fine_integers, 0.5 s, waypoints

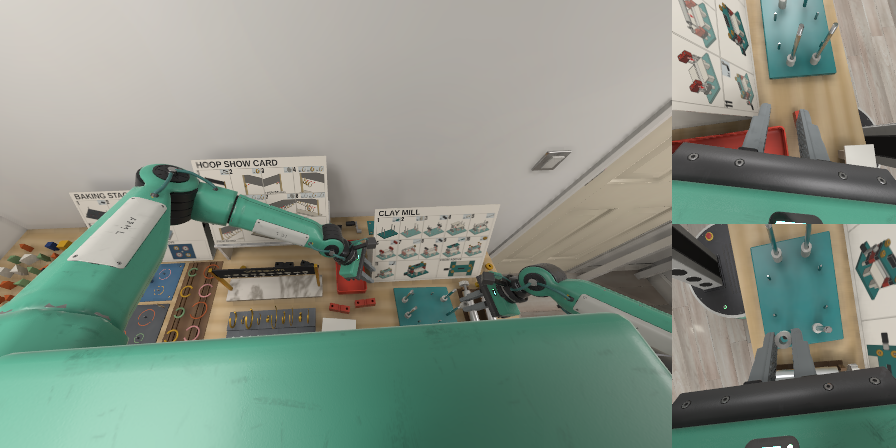R 294 -411 147, 1 41 -91, 100 -3 0, 17. L 404 -135 153, -18 -60 -78, -95 30 -1, 30. Base. Camera 127 -8 837, 58 -4 -82, -6 -100 0
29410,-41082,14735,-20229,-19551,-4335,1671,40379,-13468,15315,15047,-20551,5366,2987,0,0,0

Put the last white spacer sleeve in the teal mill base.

29456,-40909,13615,-20270,-19614,-4473,0,40356,-13439,15290,14992,-20569,5322,2987,14,-18,-1
